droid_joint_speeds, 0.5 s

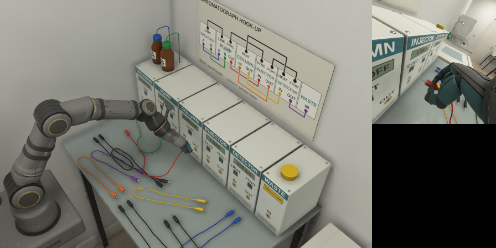R joints 6 26 3 92 125 -48 -57, 587 -136 147, 39 -2 -92, 6 -100 5, 3, tips 15 27 91, 15 47 92, 5 38 52. Torso joints 536. Base. Camera 21 -898 1163, 44 59 -68, 79 -61 -1

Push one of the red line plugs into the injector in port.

[0.07, 0.48, -0.04, -0.31, -0.07, 0.21, 0.13, 1.00, 0.002, 0.012, -0.008, 0.004, -0.012, -0.010, 0.000, 0.000, 0.000, 0.000, 0.000, 0.000, 0.000]
